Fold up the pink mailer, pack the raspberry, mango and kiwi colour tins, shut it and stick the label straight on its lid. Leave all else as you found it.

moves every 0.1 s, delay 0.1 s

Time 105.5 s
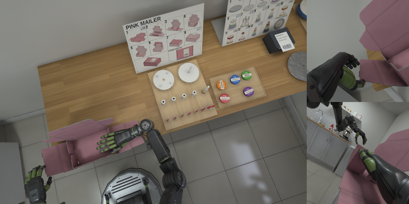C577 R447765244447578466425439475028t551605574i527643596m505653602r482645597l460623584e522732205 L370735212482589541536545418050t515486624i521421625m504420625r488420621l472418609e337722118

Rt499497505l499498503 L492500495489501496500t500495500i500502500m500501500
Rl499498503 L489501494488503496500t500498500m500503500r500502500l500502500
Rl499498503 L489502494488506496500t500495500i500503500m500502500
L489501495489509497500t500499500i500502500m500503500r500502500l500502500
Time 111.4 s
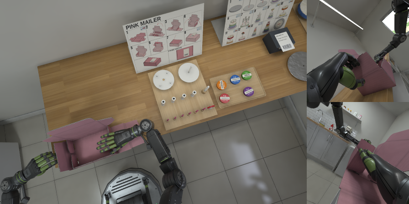C577 R446766244448578466425439475028t551606573i527643596m505653602r482645597l458623582e523732205 L381739227575550543457587475049t515484625i521422625m504419625r488421621l472419609e346731132

L520504513500506501500t500505500i500491500m500497500r500495500l500496500
Rt501497505l500498503 L520505513500507501500l500497500
Rt500497505 L518506512498506505500i500495500
Rl500498503 L514508511496504510500
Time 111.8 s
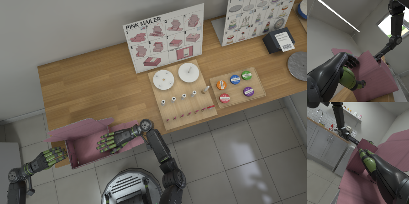C577 R446765244447578466425439475028t552605574i527643596m505653602r482645597l460623583e523732205 L389741232579551535453586480059t515489625i521414625m504417625r488416621l472414609e350731142

L510508508494503515500t500499500i500500501m500501500r500501500l500501500
Rt499497505l499498503 L508507506493502517500i500504501
Rl499500501 L506505504493501518500t500498500i500505500m500503500r500503500l500503500e486484506
Rt499498504l499499501 L505505502493500518500e485483505
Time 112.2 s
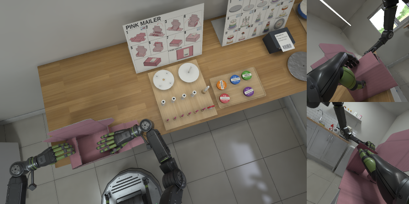C577 R446765244447578466425439475028t551605574i527643596m505653602r482645597l460623585e523732205 L393745235569567527438574476059t515489625i521414626m504416625r488416621l472414609e348727146

Rl499498503 L504504502493499518500t500501500i500504500m500504501r500503500l500503500
L504504502493500518500t500495500m500501500
Rl499497504 L504504502494500518500t501484498i500508499m500504499r500503500l500503500
Rl499497503 L504505501494500517500t501481497i500509499m500504499r500503500
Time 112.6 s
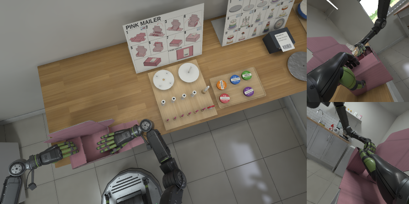C577 R447765244447578467425439475028t549606575i527643596m505653602r482645597l460623585e523733205 L394747236545588518418548468052t515486625i521419626m504418625r488420621l472418609e342718150

Rt501497504l499498502 L503506501493500517500t501491499i500504500m500502500
L504507501493500518500t501497500i500504500m500504500r500505500l500504500
Rl498499501 L504508501493500517500
L503510501494500516500t500497500i500504500m500504500r500505500l500505500
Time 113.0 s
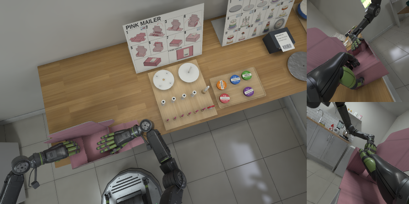C577 R446765244447578467425439475028t550605574i527643596m505653602r482645597l461622586e523733205 L394750236523597510410525464042t515479624i521423625m504421624r488423622l472421609e341713154

Rt500498504 L502511500495500513500t500496500i500503500
Rl498499501 L500509499496500510500t500496500i500503500r500501500l500503500
L498507499497500507500t500495499i500503499m500502500l500502500
Rt499498504 L497506499498500504500i500504499m500503500r500501500l500503500
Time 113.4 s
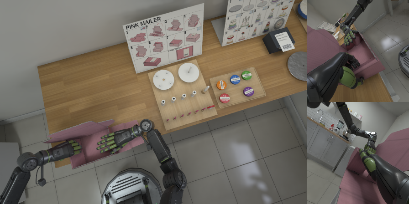C577 R447765244447578467425439475028t550606574i527643596m505653602r482645597l461623585e523733205 L394754236504600502407504463036t515477624i521426625m504425624r488427621l472426609e342710160

Rt500498504 L497505499499501503500i500503500
Rt500497504 L497503499499501503500t500497500
Rt500497504 L496502499499500503500i500502500m500501500
L496502499499500503500t500498500i500503500m500502500l501502500e498495501
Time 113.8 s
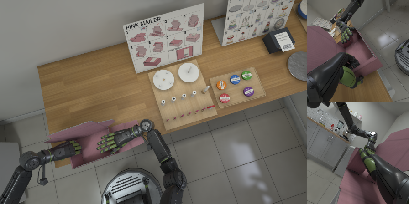C577 R447765244447578467425439475027t551606574i527643596m505653602r482645597l460623585e523733205 L393756235498600499407498464030t515473623i521429625m504427624r488428621l472429609e342709161

Rt503496504l498498501 L497502498499500502500t500498500
L497502499i500503500m500502501l500502500
Rt502497505l497499501 L498502499500500501500t500497499i500504499m500502500r500501500l500502500
Rt501497505 Lt500496499i500504499m500503500
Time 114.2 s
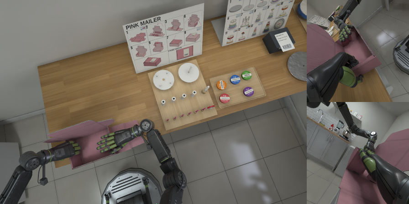C577 R447765244447578467425439475028t551605574i527643596m505653602r482645597l460622585e523733205 L391757235495600498407495464026t515470623i521430625m504429625r488428621l473431610e342708161

Lt500495499i500505499m500503499l500502500
Rl498497503 Lt500495499r500501500
Rt499498504l499497503 Lt500495499i500505499m500503499
Rt501497504 Lt501495499i500505499m500503500r500501500l500501500
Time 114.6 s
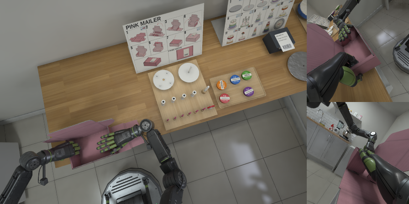C577 R447765244447578467425439475028t551605574i527643596m505653602r482645597l459623585e523733205 L391757235494600498407494463017t516465622i521433624m504432624r488430621l472433610e342708161

Rl499498502 L499499499500500498500t501495499i499506499m500503500r500501500
Rl499498502 L499499499501500497500t501494498i499506499m500503500r500502500l500502500
Rl499498503 L499499499502500496500t501493498i500507499m500504499
L499498500502500496500t501492497i500507498m500504499r500502500l500502500
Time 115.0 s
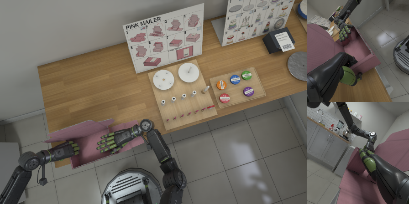C577 R446765244447578467425439475028t551605574i527643596m505653602r482645597l460622586e523733205 L391757235497600499407497463011t516462621i521436624m504435624r488431621l472435610e341709159

Rt500497504l499498502 L499498500501500496500t501491497i500507498m500504499r500502500l500502500
L500499500501500496500t501490497i500507498
Rt500498504l498498502 L500499500502500496500t501490496i500507498m500503499r500502500l500502500
Rt500498504l498499501 L501499500502500495500t501489496i500507498m500503499r500502499
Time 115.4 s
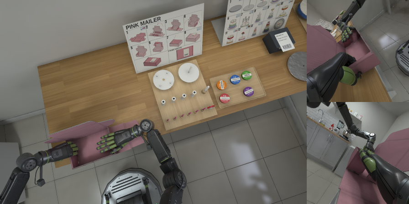C577 R446765244447578467425439475028t550605574i527643596m505653602r482645597l461622586e523733205 L390757234503600501407503463006t516459621i521439624m504438624r488433621l472437610e341710158

L501499500502500495500t501488495i499508498m500504499r500502499l501503499
L501499500502500496500t501486495i499508498r500502500
L500499500501500496500t501484494i499509497m500504499
Rl498499501 L500499500501500496500t501483493i500510497m500505499r500501500
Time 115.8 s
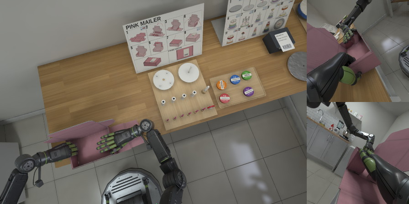C577 R446765244447578467425439475028t550606574i527643596m505653602r482645597l460623585e523733205 L390757234510599504407511464005t516459621i521440624m504439624r488436621l472437609e340712155

L500499500502499496500t502482492i500511496m500506498r500502500l500502500
L500499500502499496500t502480491i500512496
L500499500502500495500t502479491i499513496m500507498r500502500
L500499500502500495500t502478490i499513495m500507497r500503499l501504499
